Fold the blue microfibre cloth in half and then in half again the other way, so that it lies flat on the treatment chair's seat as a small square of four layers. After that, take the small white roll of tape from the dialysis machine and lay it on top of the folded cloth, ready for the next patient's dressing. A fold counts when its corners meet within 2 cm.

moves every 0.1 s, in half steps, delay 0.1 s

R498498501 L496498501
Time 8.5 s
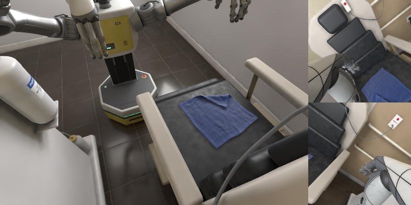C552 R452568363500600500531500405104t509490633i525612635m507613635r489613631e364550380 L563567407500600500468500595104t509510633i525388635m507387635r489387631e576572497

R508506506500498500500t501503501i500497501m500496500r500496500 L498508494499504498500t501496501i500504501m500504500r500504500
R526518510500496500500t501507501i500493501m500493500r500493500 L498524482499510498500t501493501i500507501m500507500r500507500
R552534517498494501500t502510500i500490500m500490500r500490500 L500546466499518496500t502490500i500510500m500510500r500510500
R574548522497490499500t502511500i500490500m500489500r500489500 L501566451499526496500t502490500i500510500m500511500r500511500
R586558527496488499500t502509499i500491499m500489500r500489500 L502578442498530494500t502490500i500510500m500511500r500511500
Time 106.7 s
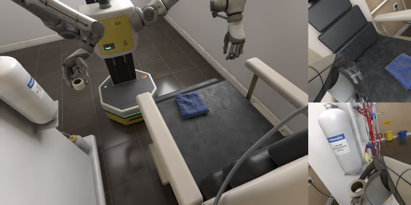C552 R418614367524564427405500469027t514520634i516577635m507548568r489546560e374526400 L588624418500600500485500599032t515473634i525425635m507425635r489425631e567565529

R604496509499460498500t500514498e547498502
R604500509501460497500t500514498e546502500
R604502510501460497500t500514498e546506498
R604506510499460498500t500514498e545510496
R604510510499460498500t500514498e546516493
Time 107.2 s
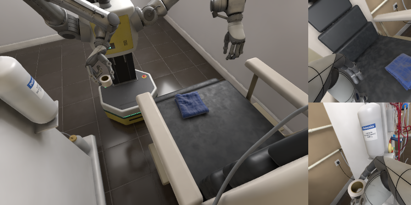C552 R449614369549564441423500436027t514520634i516577635m507548568r489546560e387526400 L588624418500600500485500599032t515473634i525425635m507425635r489425631e567564529

R602514511499460498500t500514498e543518490
R603518513499460498500t500514498e544522488
R603522513499460498500t500514497e546526487
R602526515500462500500t500514497e548530485
R600530516500462500500t500514497e547534483
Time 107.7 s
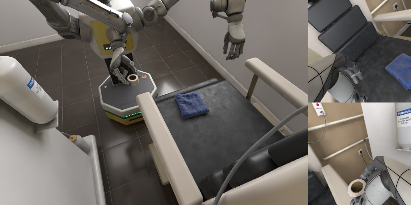C552 R478620373565565461449499414027t514520634i516577635m507548568r489546560e399532398 L588624418500600500485500599032t515473634i525425635m507425635r489425631e567564529

R597536515501462497500t500514498e546538481
R597538515501462497500t500514498e548542480
R596542517499462498500t500514498e548546480
R594546518499462498500t500514498e549550482
R594546518499464498500t500514498
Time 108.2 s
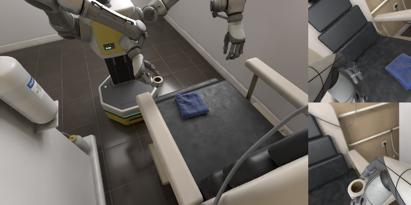C552 R504631379575565485480500402027t514520634i516577635m507548568r489546560e412542394 L588624418500600500485500599032t515473634i525425635m507425635r489425631e567564529

R594546518499464498500t500514498
R594548518499464498500t500514498
R593550516499462498500t500514497e549560490
R592550517499464498500t500514497
R585556517499468498500t500514497
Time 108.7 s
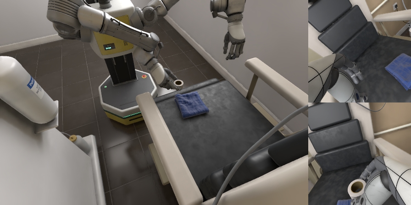C552 R527643384576565507509500400027t514520634i516577635m507548568r489546560e425557391 L588624418500600500485500599032t515473634i525425635m507425635r489425631e567564529

R576566513501472497500t500514498
R560578510499478498500t500514498
R540588506499486498500t500514498e541588495
R523592505t500514498
R511588503500498500500t500514498
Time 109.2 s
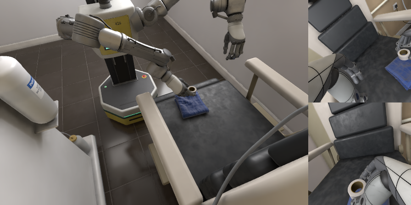C552 R544663388573564522529500404027t514520634i516577635m507548568r489546560e436578390 L588624418500600500485500599032t515473634i525425635m507425635r489425631e566564529

R504578499t500514498
R500566500t500514498
R500552500t500514497
R498538501t500514497
R498522501t500514497e510522505
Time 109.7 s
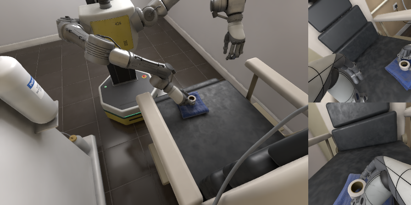C552 R545681388573564522529500404027t514520634i516577635m507548568r489546560e438593388 L588624418500600500485500599032t515473634i525425635m507425635r489425631e566564529

Rt500514498
R498500501t501514498i502484497
Rt501514498
Rt501514498
Rt501515498
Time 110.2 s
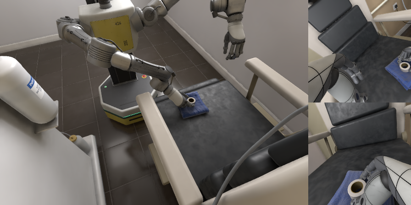C552 R545683388573564522529500404027t513519634i517576635m507548568r489546560e439594389 L588624418500600500485500599032t515473634i525425635m507425635r489425631e567564529

Rt501515498
R498496501t501516498
Rt501516498
R498496501t501516497
Rt501516497i501484496
Rt501511499i501488498
Rt500509499i500491498
Rt500504499i500497499m500500502r500499502
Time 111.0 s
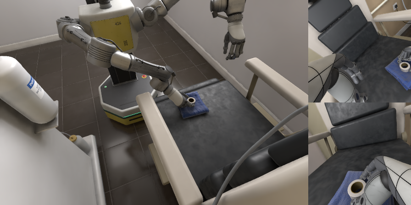C552 R545683388573564522529500404027t513519634i516577635m507548568r489546560e439593389 L588624418500600500485500599032t515473634i525425635m507425635r489425631e567564529

Rt499497500i500508500m500499506r500498506
Rt498491500i500515500m500497509r500498507
Rt498490500i500515500m500499509r500499506
Rm500500507r500499506
Rt499497500i500503500
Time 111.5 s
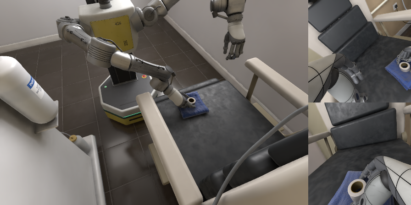C552 R545683388573564522529500404044t512509634i516593635m507547579r489544569e439593389 L588624418500600500485500599032t515473634i525425635m507425635r489425631e567564529

hold
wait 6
R498494501
R494478500
R487458498
R480438496
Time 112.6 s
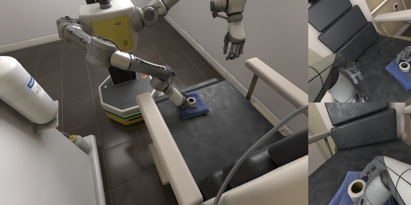C552 R544679388573564522529500404045t512508634i516593635m507547580r489543571e437590388 L588624418500600500485500599032t515473634i525425635m507425635r489425631e567564529

R475424493
R470412491e470420497
R465402490e467410502
R465398490e462408506
R466402492e459414509
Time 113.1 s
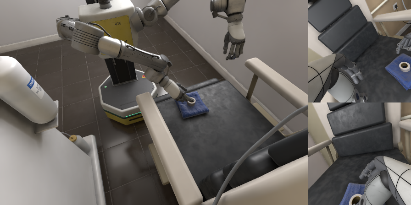C552 R537659385573564522528500404045t512508634i516593635m507547580r489543571e428569387 L588624418500600500485500599032t515473634i525425635m507425635r489425631e567564529

R470422493e468434510
R480442496e476452510
R489470497e489478506
Re499494503
hold
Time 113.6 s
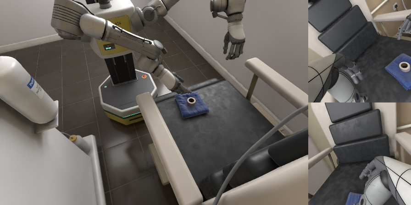C552 R532644384573564522529500404045t512509634i516593635m507547580r489543571e422558389 L588624418500600500485500599032t515473634i525425635m507425635r489425631e567564529

hold
hold
hold
hold
hold
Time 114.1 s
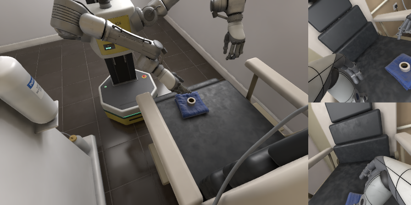C552 R532644384573564522529500404045t512509634i516593635m507547580r489543571e422558389 L588624418500600500485500599032t515473634i525425635m507425635r489425631e567564529

hold
hold
hold
hold
hold
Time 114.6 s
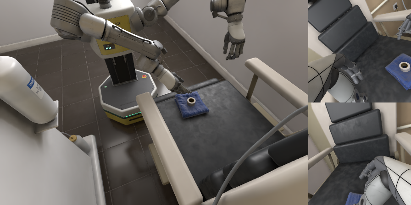C552 R532644384573564522529500404045t512509634i516593635m507547580r489543571e422558389 L588624418500600500485500599032t515473634i525425635m507425635r489425631e567564529

done
